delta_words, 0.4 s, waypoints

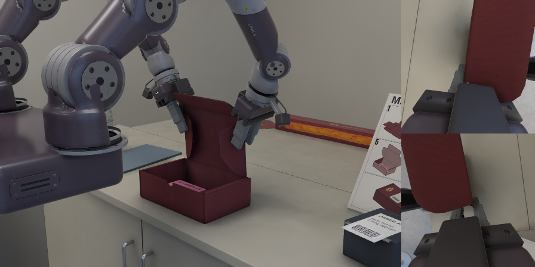R 95 314 1175, -25 88 41, 74 -9 67, 26. L -39 315 1322, 38 88 -30, -74 9 -66, 22. Base. Camera 486, 0 25 97, 100 1 0

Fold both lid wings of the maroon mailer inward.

R up 1 away 4 tipaway 0 close 26 L right 4 down 1 away 2 tipaway 0 close 14 B500500500
